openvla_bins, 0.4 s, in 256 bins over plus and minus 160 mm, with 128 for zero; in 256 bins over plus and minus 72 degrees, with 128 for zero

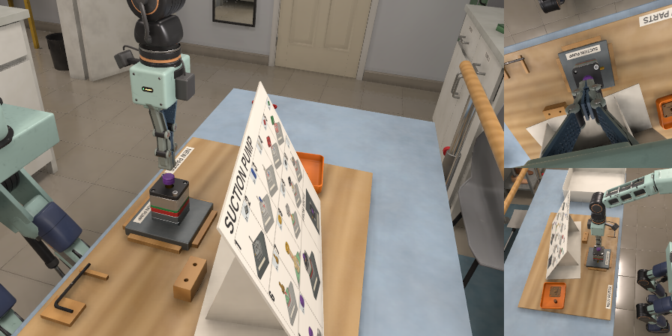R -154 -17 754, -6 83 55, 28 -52 81, 0. Base. Camera 569, 6 -84 -54

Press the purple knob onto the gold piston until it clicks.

128 142 137 128 128 128 0 128 128 128
